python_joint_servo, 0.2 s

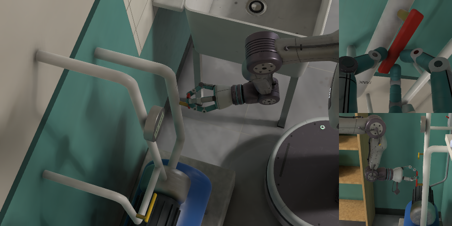R joints -19 85 111 -96 -89, 523 163 1000, 93 32 -18, -33 94 1, 17, tips 0 -18 122, 11 7 120, -13 7 121. Torso joints 822. Camera 253 775 2488, 20 -34 -92, -94 -32 -8
arm.servo_j([-0.335, 1.486, 1.934, -1.670, -1.557])
arm.gripper.move(0.017)
arm.move_thumb(0.000, -0.018, 0.122)
arm.move_index(0.011, 0.007, 0.120)
arm.move_middle(-0.013, 0.007, 0.121)
torso.move(0.822)

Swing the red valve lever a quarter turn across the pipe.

arm.servo_j([-0.328, 1.485, 1.940, -1.673, -1.499])
arm.gripper.move(0.001)
arm.move_thumb(0.000, -0.005, 0.116)
arm.move_index(0.001, 0.001, 0.114)
arm.move_middle(0.001, 0.000, 0.114)
